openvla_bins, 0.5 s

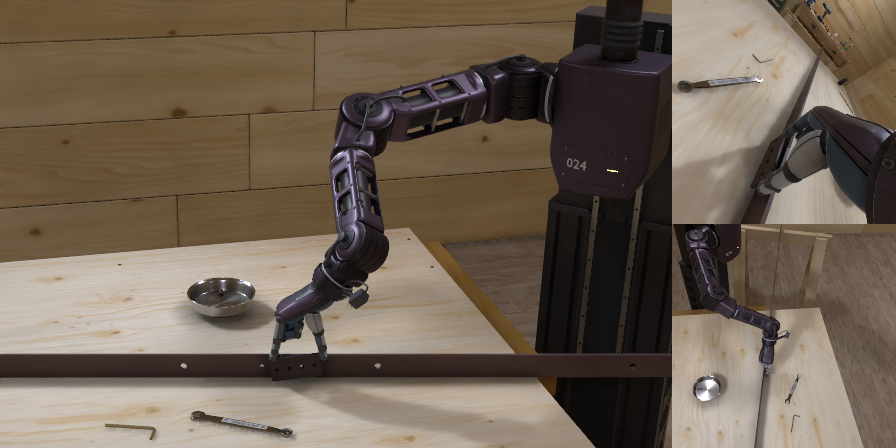R -61 199 1712, -2 91 41, -100 -1 -4, 46, tips 12 -2 105, 13 76 107, 6 37 55, -8 35 49, -18 35 45. Camera 886, 2 -93 -38

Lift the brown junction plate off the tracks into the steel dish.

130 129 128 127 125 135 131 128 128 128 128 128 128 128 128 128 128 128 128 128 128 128
